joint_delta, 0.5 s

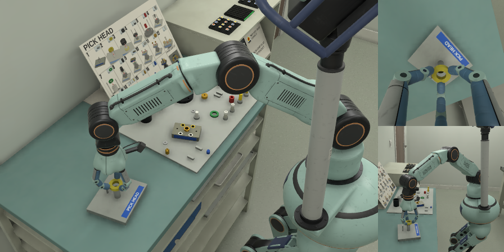R joints -53 46 65 -8 64 -72, 369 504 86, 0 -1 -100, -61 79 -1, 33, tips 0 -25 146, 22 12 146, -20 12 146. Torso joints 258. Base. Camera -285 889 1041, 49 -52 -70, -72 -69 1

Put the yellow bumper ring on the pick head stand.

R501505500497495501485t500509497i486493494m511494495 B500500500
